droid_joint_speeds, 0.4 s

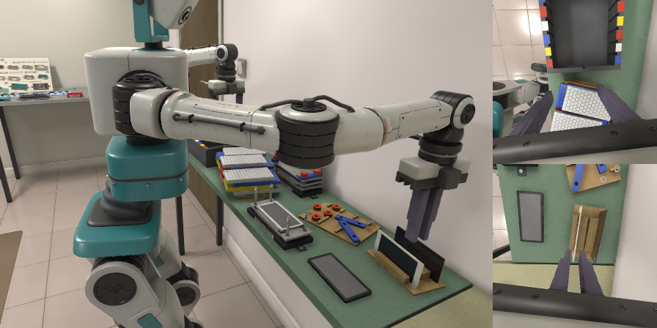R joints 89 43 -85 59 -93 93 -80, 585 -373 124, 0 0 -100, 99 11 0, 17. L joints 115 85 -101 134 101 -99 -19, 300 335 176, 0 0 -100, 93 36 0, 91. Torso joints 346. Base. Camera 110 -856 500, 21 91 -37, 98 -21 2

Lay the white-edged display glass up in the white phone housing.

[-0.05, 0.01, 0.00, 0.02, -0.01, -0.05, 0.01, 0.87, 0.00, 0.00, 0.00, 0.00, 0.00, 0.00, 0.00, 0.29, 0.000, 0.000, 0.000, 0.000]
